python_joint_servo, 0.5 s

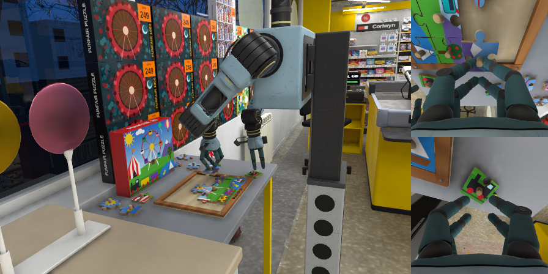R joints 59 66 -120 132 -136 65 -29, 190 -237 55, -13 -5 -99, 34 -94 0, 32, tips 19 -24 131, 19 24 131, -19 24 131, -19 -24 131. L joints 47 -5 -84 69 -132 76 75, 369 -135 67, 0 -14 -99, 100 0 0, 6, tips 18 11 131, 19 -11 131, -19 -8 130, -19 4 129. Torso joints 792. Base. Camera -156 1012 518, 42 -87 -25, -90 -42 -5
right.servo_j([1.032, 1.159, -2.091, 2.306, -2.378, 1.134, -0.509])
right.gripper.move(0.032)
right.move_thumb(0.019, -0.024, 0.131)
right.move_index(0.019, 0.024, 0.131)
right.move_middle(-0.019, 0.024, 0.131)
right.move_ring(-0.019, -0.024, 0.131)
left.servo_j([0.814, -0.093, -1.460, 1.213, -2.299, 1.326, 1.300])
left.gripper.move(0.006)
left.move_thumb(0.018, 0.011, 0.131)
left.move_index(0.019, -0.011, 0.131)
left.move_middle(-0.019, -0.008, 0.130)
left.move_ring(-0.019, 0.004, 0.129)
torso.move(0.792)
base.move(0.000, 0.000, 0.000)

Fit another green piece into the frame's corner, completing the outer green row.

right.servo_j([1.007, 1.118, -2.091, 2.248, -2.387, 1.105, -0.503])
right.gripper.move(0.020)
right.move_thumb(0.019, -0.019, 0.131)
right.move_index(0.019, 0.018, 0.131)
right.move_middle(-0.019, 0.019, 0.131)
right.move_ring(-0.019, -0.020, 0.131)
left.servo_j([0.794, -0.105, -1.477, 1.172, -2.309, 1.290, 1.287])
left.gripper.move(0.000)
left.move_thumb(0.018, 0.003, 0.128)
left.move_index(0.019, 0.004, 0.124)
left.move_middle(-0.019, 0.001, 0.126)
left.move_ring(-0.019, -0.005, 0.125)
